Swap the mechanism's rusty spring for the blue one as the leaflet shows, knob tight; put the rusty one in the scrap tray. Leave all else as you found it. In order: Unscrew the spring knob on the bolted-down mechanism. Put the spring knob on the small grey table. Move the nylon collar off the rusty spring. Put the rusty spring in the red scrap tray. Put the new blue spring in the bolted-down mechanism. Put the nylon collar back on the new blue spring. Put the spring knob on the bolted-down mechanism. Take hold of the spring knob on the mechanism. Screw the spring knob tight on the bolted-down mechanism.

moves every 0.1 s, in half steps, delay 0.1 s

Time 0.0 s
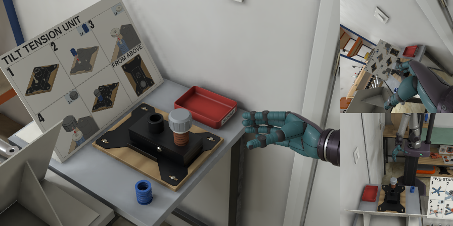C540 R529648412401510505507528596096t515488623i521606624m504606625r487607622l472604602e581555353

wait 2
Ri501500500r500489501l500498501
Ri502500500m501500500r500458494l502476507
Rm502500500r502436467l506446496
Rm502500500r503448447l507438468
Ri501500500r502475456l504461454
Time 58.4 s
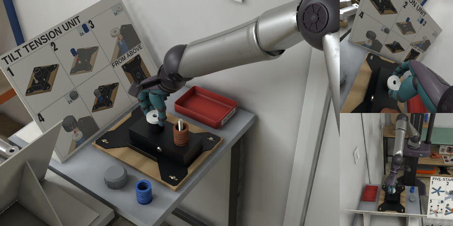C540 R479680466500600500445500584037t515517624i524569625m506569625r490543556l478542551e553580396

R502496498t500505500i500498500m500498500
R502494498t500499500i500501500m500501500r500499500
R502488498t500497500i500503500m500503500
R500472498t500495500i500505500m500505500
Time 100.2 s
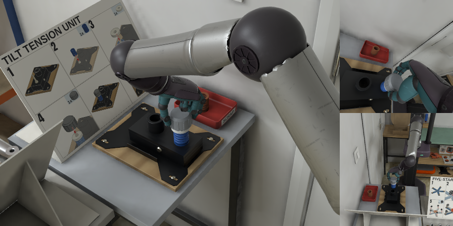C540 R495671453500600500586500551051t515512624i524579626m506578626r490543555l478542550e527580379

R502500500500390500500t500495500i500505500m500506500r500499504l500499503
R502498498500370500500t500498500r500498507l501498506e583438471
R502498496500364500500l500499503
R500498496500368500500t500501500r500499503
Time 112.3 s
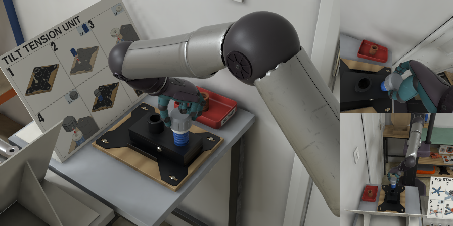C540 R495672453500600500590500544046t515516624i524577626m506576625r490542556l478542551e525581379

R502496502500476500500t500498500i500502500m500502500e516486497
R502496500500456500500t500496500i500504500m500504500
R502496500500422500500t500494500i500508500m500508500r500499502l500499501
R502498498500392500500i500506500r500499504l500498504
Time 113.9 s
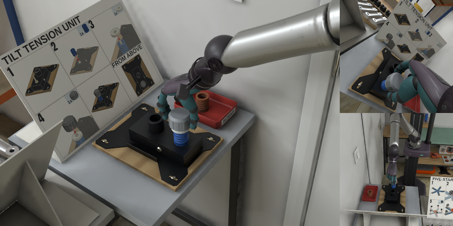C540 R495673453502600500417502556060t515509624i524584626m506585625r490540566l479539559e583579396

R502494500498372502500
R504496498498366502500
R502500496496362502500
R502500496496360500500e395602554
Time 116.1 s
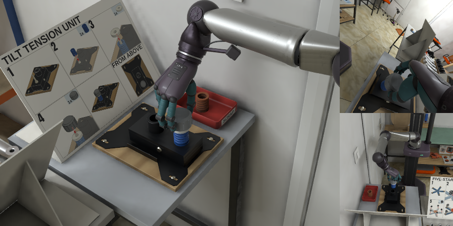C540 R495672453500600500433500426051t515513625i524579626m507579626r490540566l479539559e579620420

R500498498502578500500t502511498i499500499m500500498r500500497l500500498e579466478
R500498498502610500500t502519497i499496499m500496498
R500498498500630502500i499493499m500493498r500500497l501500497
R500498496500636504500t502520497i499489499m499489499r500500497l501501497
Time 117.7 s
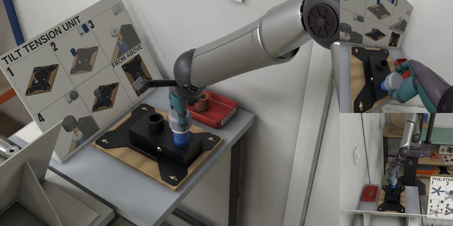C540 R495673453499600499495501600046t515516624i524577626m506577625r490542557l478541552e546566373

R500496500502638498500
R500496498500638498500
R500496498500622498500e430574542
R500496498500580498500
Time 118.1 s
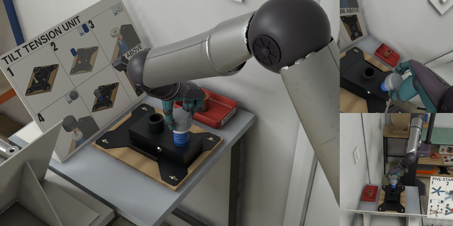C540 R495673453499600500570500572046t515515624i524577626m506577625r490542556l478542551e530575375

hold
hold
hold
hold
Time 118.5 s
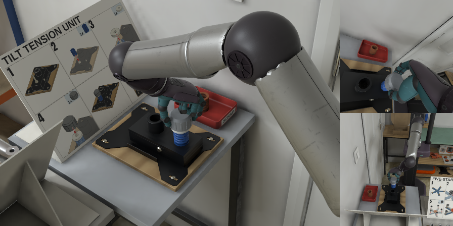C540 R495673453500600500590500544046t515516624i524577626m506577625r490542556l478542551e525581379

hold
R502496500500496500500t502518497i499491498m500492498r500501500
R502498500500492500500t501507499i499496499m500497499
R502496500500476500500t500499500i500501500m500501500r500499500
R500496500500456500500t500497500i500503500m500503500r500499500
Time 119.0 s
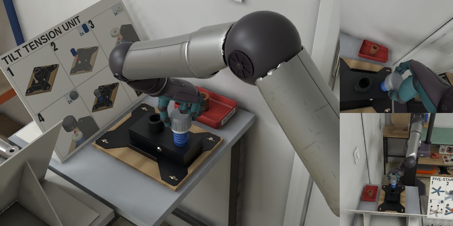C540 R495673453500600500589500546047t515515624i524578625m506577625r490543556l478542551e525581379

R500498500500422500500t500496500i500505500m500505500
R502500500500390500500t499494500i500507500m500507500r500500503l500498503
R502500498500370500500t499496500i500504500m500505500r500499503l500499503
R502498496500364500500t500498500m500502500r500499507l501498506e591444483
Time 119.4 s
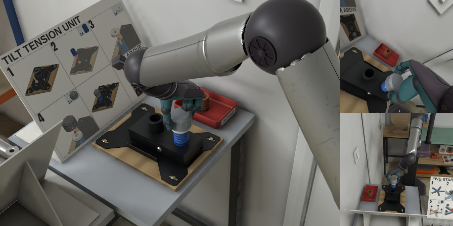C540 R495673454500600500556500583059t515510624i524584625m506583625r490542557l478541552e531574375

R502498496500368500500l500499504
R502500496500374502500l500500503
R502500496500386502500r500500502l500500502
R502500498502398502500r500500502
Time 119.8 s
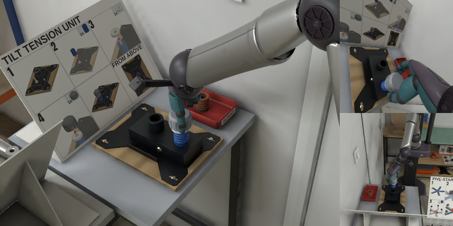C540 R495673453501600499481501598060t515509624i524584625m506584625r490541563l478540557e547566374

R502498500502408502500r500500502
R500500500500410502500l501500501e658558603
R500496502500406502500
R502494502498404502500
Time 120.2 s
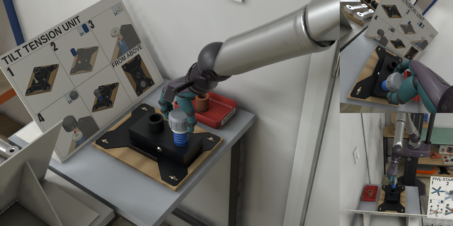C540 R495674452502600500431501572060t515509624i524584625m506584625r490541565l479540559e568570386

R502490502498394504500l500499501
R502492500498382504500
R504494502498372504500
R504496500498366502500
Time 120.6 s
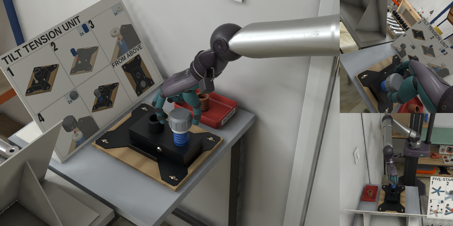C540 R494673453502600501401501515060t515509624i524584625m506584625r490541566l479539560e593593406

R502498498498362502500e436632570
R502500494496360500500
R502502494496388500500
R502500494496434500500
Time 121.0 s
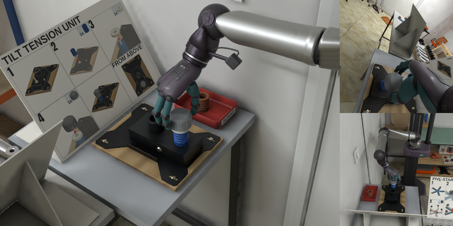C540 R495672453500600502421501439060t515509624i524584625m506584625r490541566l479539560e587617418

hold
hold
hold
Rt500502500i500499500m500499500
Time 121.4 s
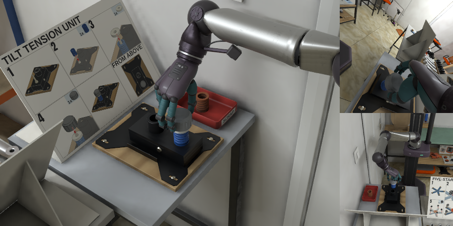C540 R495672453499600500434500425060t515509624i524584625m506584625r490541566l479539560e579620420

R500500498500504500500t500513500i500488500m500488500
R500500498500510500500
R500498498500524500500t500502500i500499500m500499500
R500498498500544500500t500507499i499500499m500501499r500500499l500500499
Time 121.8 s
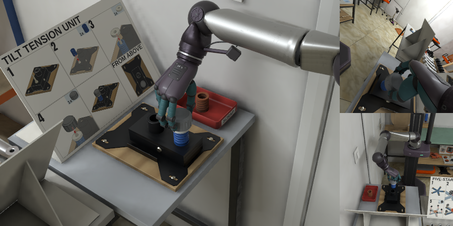C540 R495673453500600500431500427048t515514624i524577626m506577626r490541566l479539560e579620420

R502498498500578500500t502516498i499497499m500497498r500500497l501500497e577468480
R500498498500608500500t502520497i499492499m500493498
R500496496500630502500r500500497l501501497
R500496496500636502500t503520496i499489498m500490498r500500497l501501497
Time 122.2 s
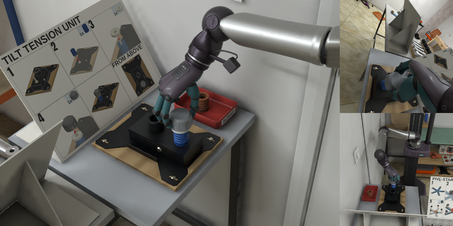C540 R495673453501600500405501468046t514517624i524578625m506577625r490541563l479539557e590615417

R498498494502632502500t503521496e493340414
R498500494502626502500r500500497l500500498
R498500494502614502500i499490499m500492498r500500497l500500498
R500498496502602502500
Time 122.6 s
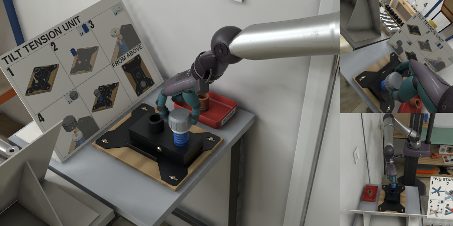C540 R495673453501600499410502544045t512516624i524577625m506576624r490541560l479540554e591589403

R500498496502594502500t505522496r500501498l500501498
R500496498502590502500
R500496498502588502500e359454408
R500496498502586502500t506521497r499501499l500501499
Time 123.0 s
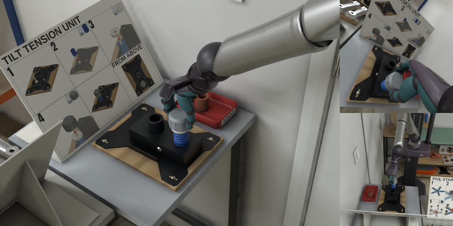C540 R495673453500600499448501585045t512517624i524577625m506577624r491541557l479541552e566569384

R500496498502594500500
R498496500502610500500
R498496500502626498500t505521496r500501499
R498496500502636498500e402546501
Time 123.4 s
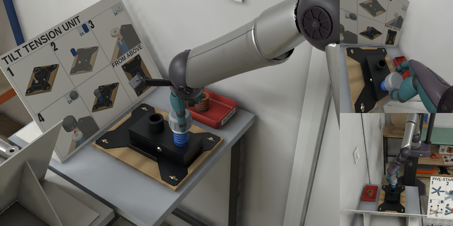C540 R495673453499600499505501600046t513516624i524577625m506577624r490542557l478542551e546566374

R498496500502638498500
R500496500502638498500
R500496498502622498500
R500496498502580498500
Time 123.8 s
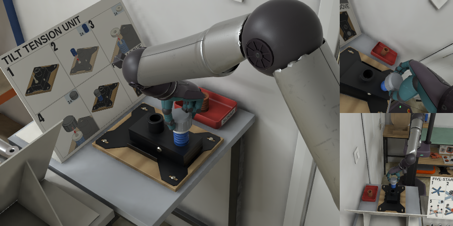C540 R495673453499600500576501564046t513516624i524577625m506576625r490543556l478542551e530575376

hold
R500496500500510500500
hold
hold
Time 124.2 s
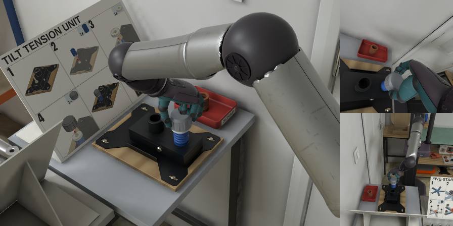C540 R495673453500600500590500543046t514516624i524577625m506577625r490543556l478542551e524582379

R502496502500496500500t503513498i499494499m500495499
R502496502500490500500t501502500i500499500m500499500
R500496502500476500500t500498500i500502500m500502500
R500496502500456500500t500497500i500504500m500504500e525474489
R500498500500422500500t500494500i500507500m500507500r500499501l500499501
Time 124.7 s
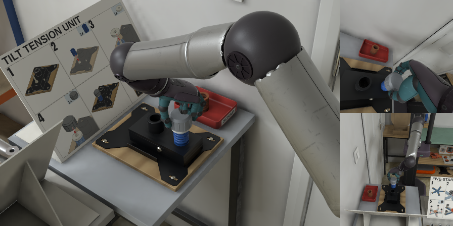C540 R495673453500600500588500548048t514514625i524578625m506577625r490543556l478542551e525581378

R502498498500390500500t501494500m500507500r500497503l501498503
R502498498502370500500t501496500i500503500m500504500r500498506l500498505
R502498496502364500500t501499500r500499504
R500500496502368500500m500499500r500500503e594458501
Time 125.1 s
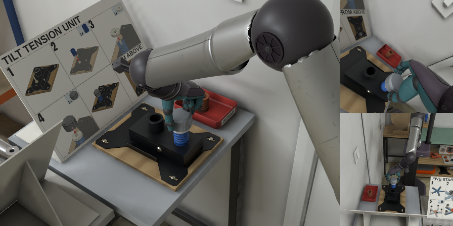C540 R495673453500600500548500588061t515509624i524585625m506585625r490540559l479540554e535572374

R500500496500372500500r500500502l501500502
R502498498500384500500r500500502l501500502
R502498500500398502500r500500502
R502498500500408502500r500500502l500500502
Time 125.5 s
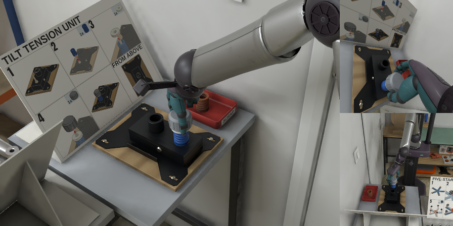C540 R495673453501600499473501596061t515509624i524585625m506584625r490540563l479539557e552566376

R502498500500410502500r500500502
R500496502500408502500r500500502e669590613
R502494502500404504500l500500501
R502492502500394504500
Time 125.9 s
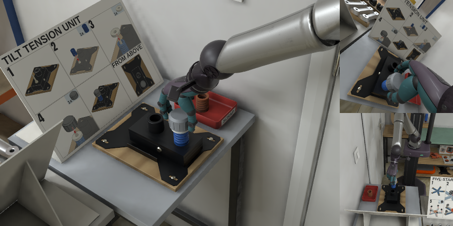C540 R495674452502600500426502567061t515509624i524585625m506584625r490540565l478539559e575573391

R504492502498382504500
R502494502498372502500
R504496500498366502500
R502498498498362502500
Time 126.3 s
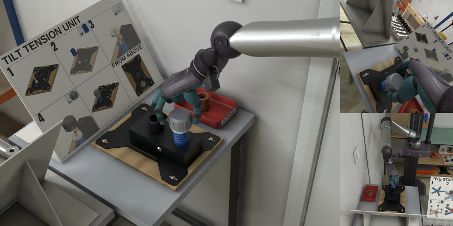C540 R495673453502600501400501506061t515509624i524585625m506584625r490540566l478539560e595601410

R502500496496360500500e395600552
R502500494496388500500
R502500494496434500500
hold
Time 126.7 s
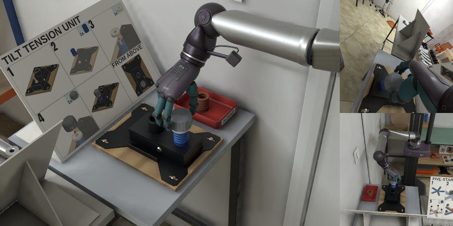C540 R495673453500600501426501433060t515509624i524585625m506584625r490540566l478539560e582619420

hold
hold
Rt500501500i500499500m501499500
R500500498500502500500t500512500i500488500m501488500
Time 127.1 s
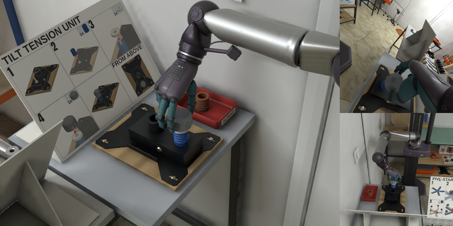C540 R495673453500600500434500425060t515509624i524585625m506584625r490540566l478539560e579621420

R500500498500508500500m500488500
R500498498500524500500t500511500i500490500
R500498496500544500500t500503499i500502499m500502499
R500498498500580500500t501512498i499500499m500499498r500500497l501500498e577468480
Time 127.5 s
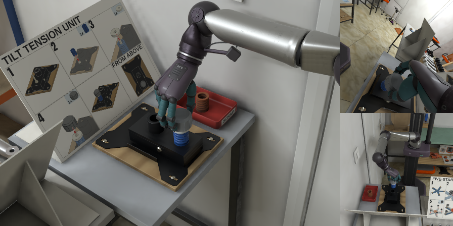C540 R495673453500600500430500428048t514513625i524576626m506576626r490540566l478539560e580620420

R500498498500610500500t502520497i499495499m500495498
R500498498500628502500t503519497m500493498r500500497l501500497
R500496496502634502500t503521496i499489499m499489498r500500497l501500497
R498498496502632502500r500500497
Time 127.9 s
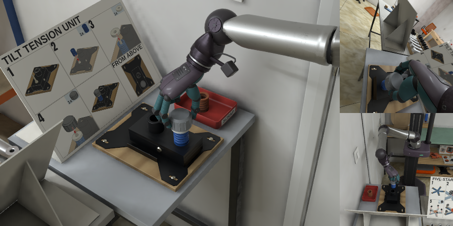C540 R495673453501600500402501478047t514516624i524578625m507578624r490540563l479539557e594611415

R498500496502626502500r500500497l500500498
R500500496502614502500t503522496r500500497l500500498
R502498496502602502500
R502498498502592502500r500501497l500501498e346398390
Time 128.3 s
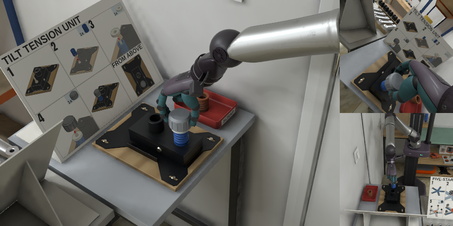C540 R495673453501600499414501551046t513515624i524576625m506576624r490540560l479539554e586582399

R502498498500588502500
R502496498500586500500
R500496498502588500500r499501499l500501499
R500496498502594498500e386494440
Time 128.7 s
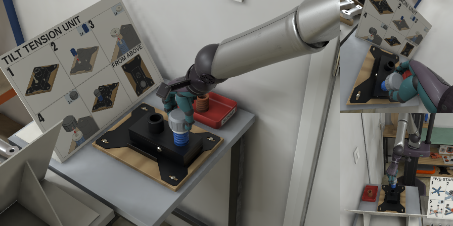C540 R495673453499600499453501588046t514515624i524576625m506577625r490541557l479540552e560567381

R500496498502610498500
R500496500502626498500t504521496r500502499l500501499
R500496498502636498500
R500496498502638498500e409560521
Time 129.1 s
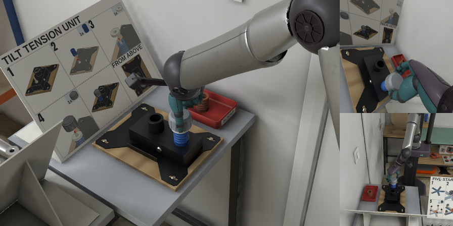C540 R495673453499600499515501599046t515515624i524577625m506577625r490542557l478541552e542568373

R500496498500638498500
R500496498500622498500
R500496496500578498500
R500496498500536498500
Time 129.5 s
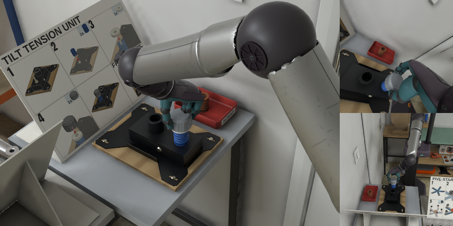C540 R495673453499600500582500557046t515515624i524576625m506577625r490543556l478542551e527578377

hold
hold
hold
hold
